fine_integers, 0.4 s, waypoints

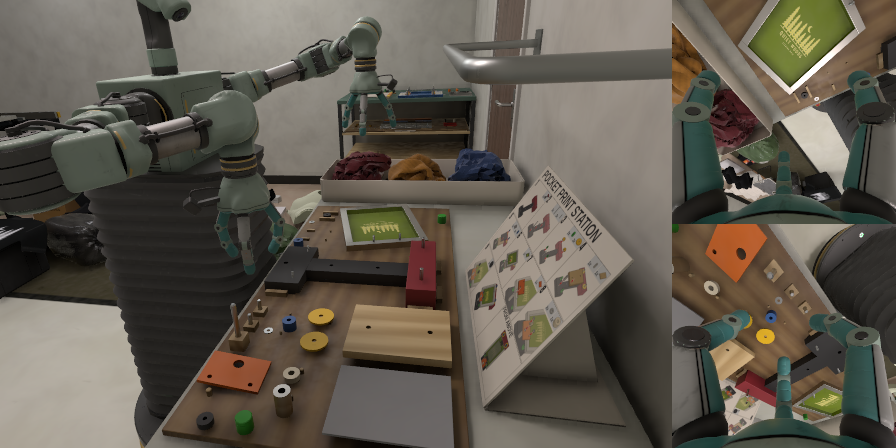R 347 -343 181, 0 0 -100, -31 95 0, 72, tips 0 -51 147, 35 20 147, -35 20 147. L 478 243 301, 0 0 -100, 0 -100 0, 142, tips 0 82 147, 71 -41 147, -71 -41 147. Base. Camera 656 -984 521, -21 90 -39, 98 20 -6
34663,-34286,18127,4853,-31025,-62,7236,0,-5088,14675,3546,2023,14691,-3547,2025,14690,47825,24322,30085,31411,6,-23,14210,0,8201,14657,7109,-4105,14653,-7108,-4106,14653,0,0,0

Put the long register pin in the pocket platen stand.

32336,-39640,13340,6389,-30717,-79,3644,0,-3252,14677,1877,1055,14693,-1878,1057,14692,47829,24327,30075,31407,5,-7,14210,0,8201,14656,7109,-4105,14653,-7108,-4106,14653,-12,4,2
